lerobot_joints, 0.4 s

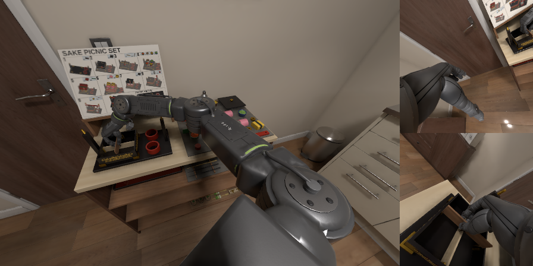R joints 85 20 -90 54 113 -55 -46, 659 -54 897, 6 2 -100, 34 94 4, 0, tips 13 32 105, 20 46 105, 5 45 106, -9 36 48, -18 35 44. L joints 8 116 20 115 107 -71 33, 428 343 1162, 0 0 -100, -100 0 0, 81, tips 13 10 103, 18 -89 104, 3 -90 105, -11 -90 102, -24 -88 86. Torso joints 655. Base. Head -42 43. Camera 115 -55 1331, 54 -50 -68, -67 -74 0
{"right_j1.pos": 85.3, "right_j2.pos": 20.5, "right_j3.pos": -89.5, "right_j4.pos": 53.7, "right_j5.pos": 112.6, "right_j6.pos": -54.6, "right_j7.pos": -46.3, "right_grip.pos": 0, "right_thumb_x.pos": 12.9, "right_thumb_y.pos": 32.3, "right_thumb_z.pos": 104.6, "right_index_x.pos": 20.1, "right_index_y.pos": 45.8, "right_index_z.pos": 105.4, "right_middle_x.pos": 5.3, "right_middle_y.pos": 44.5, "right_middle_z.pos": 105.8, "right_ring_x.pos": -8.7, "right_ring_y.pos": 35.8, "right_ring_z.pos": 48.1, "right_little_x.pos": -18.2, "right_little_y.pos": 35.0, "right_little_z.pos": 43.8, "left_j1.pos": 7.9, "left_j2.pos": 115.9, "left_j3.pos": 20.4, "left_j4.pos": 114.7, "left_j5.pos": 106.5, "left_j6.pos": -71.0, "left_j7.pos": 33.0, "left_grip.pos": 100, "left_thumb_x.pos": 12.7, "left_thumb_y.pos": 10.4, "left_thumb_z.pos": 103.3, "left_index_x.pos": 17.7, "left_index_y.pos": -89.0, "left_index_z.pos": 104.3, "left_middle_x.pos": 3.3, "left_middle_y.pos": -89.5, "left_middle_z.pos": 105.2, "left_ring_x.pos": -10.5, "left_ring_y.pos": -90.1, "left_ring_z.pos": 102.1, "left_little_x.pos": -23.6, "left_little_y.pos": -87.9, "left_little_z.pos": 85.7, "t1.pos": 654.8, "forward.pos": 0.0, "left.pos": 0.0, "turn_left.pos": 0.0, "pan.pos": -42.4, "tilt.pos": 42.6}

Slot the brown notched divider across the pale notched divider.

{"right_j1.pos": 83.4, "right_j2.pos": 17.9, "right_j3.pos": -87.5, "right_j4.pos": 47.0, "right_j5.pos": 115.5, "right_j6.pos": -57.9, "right_j7.pos": -50.2, "right_grip.pos": 0, "right_thumb_x.pos": 13.0, "right_thumb_y.pos": 39.9, "right_thumb_z.pos": 101.7, "right_index_x.pos": 18.9, "right_index_y.pos": 41.9, "right_index_z.pos": 104.0, "right_middle_x.pos": 5.0, "right_middle_y.pos": 40.3, "right_middle_z.pos": 103.9, "right_ring_x.pos": -8.8, "right_ring_y.pos": 36.0, "right_ring_z.pos": 47.8, "right_little_x.pos": -17.8, "right_little_y.pos": 34.2, "right_little_z.pos": 44.5, "left_j1.pos": 7.9, "left_j2.pos": 115.9, "left_j3.pos": 20.4, "left_j4.pos": 114.7, "left_j5.pos": 106.5, "left_j6.pos": -71.0, "left_j7.pos": 33.0, "left_grip.pos": 100, "left_thumb_x.pos": 12.7, "left_thumb_y.pos": 10.3, "left_thumb_z.pos": 103.3, "left_index_x.pos": 17.8, "left_index_y.pos": -89.0, "left_index_z.pos": 104.3, "left_middle_x.pos": 3.3, "left_middle_y.pos": -89.5, "left_middle_z.pos": 105.2, "left_ring_x.pos": -10.6, "left_ring_y.pos": -90.1, "left_ring_z.pos": 102.1, "left_little_x.pos": -23.7, "left_little_y.pos": -87.9, "left_little_z.pos": 85.7, "t1.pos": 654.8, "forward.pos": 0.1, "left.pos": 0.1, "turn_left.pos": 0.0, "pan.pos": -42.3, "tilt.pos": 42.6}
